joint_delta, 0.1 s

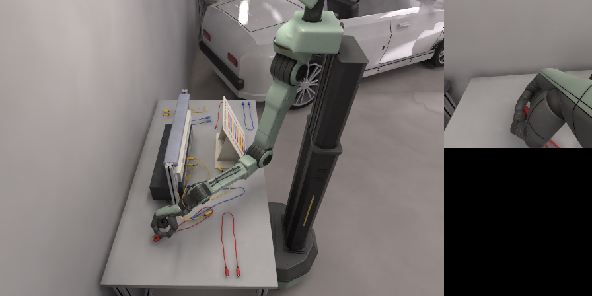R joints -46 12 85 -26 -54 84, 565 436 880, 18 54 -82, 95 -32 0, 0, tips 21 47 127, 26 60 129, 8 54 76, -13 51 68. Torso joints 730. Base. Camera 240 1040 1977, 7 -73 -68, -100 -9 -1

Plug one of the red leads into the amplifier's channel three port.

R505489501501511500506t501488502i498517501m500497510r500496509 B500500500
